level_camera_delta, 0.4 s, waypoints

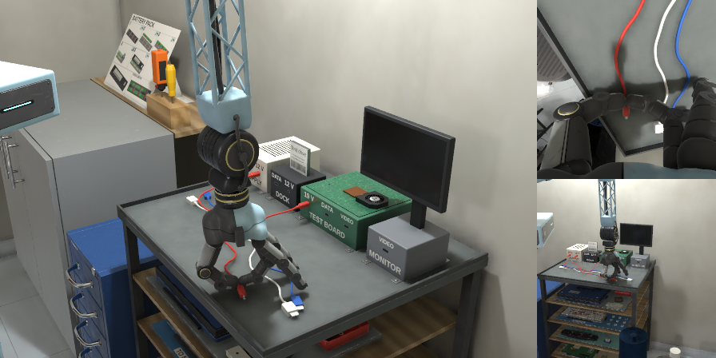R -54 661 988, 5 100 1, 97 -5 22, 0, tips 0 -13 157, 30 112 167, 0 8 159, -30 112 167. Base. Camera 676, 0 41 91, 100 0 0

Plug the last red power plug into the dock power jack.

R504457551499462496500t500503499i500492504m500495498r500492505 B500500500
